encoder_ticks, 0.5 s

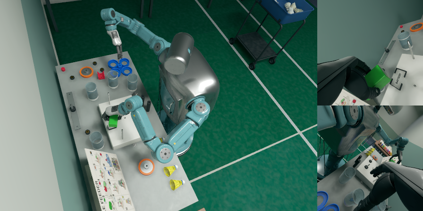R joints 45 74 6 110 125 -110 -48, 362 -369 301, 1 0 -100, 0 100 0, 96, tips 15 -12 123, 21 106 124, 4 106 125. L joints 90 28 -58 114 59 -95 48, 529 65 256, 0 0 -100, -91 42 0, 39, tips 15 -19 124, 21 -73 125, 4 -74 125. Torso joints 193. Base. Camera 657 614 1330, -31 -42 -85, -91 40 13
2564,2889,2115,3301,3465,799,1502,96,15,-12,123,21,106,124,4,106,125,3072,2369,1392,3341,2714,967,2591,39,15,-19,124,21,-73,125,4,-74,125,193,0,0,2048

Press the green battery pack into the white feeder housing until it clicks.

2557,2887,2119,3302,3463,800,1501,96,15,-12,123,21,106,124,4,106,125,3005,2206,1229,3250,2473,919,2890,25,17,-45,117,20,-55,120,4,-64,122,194,0,0,2048
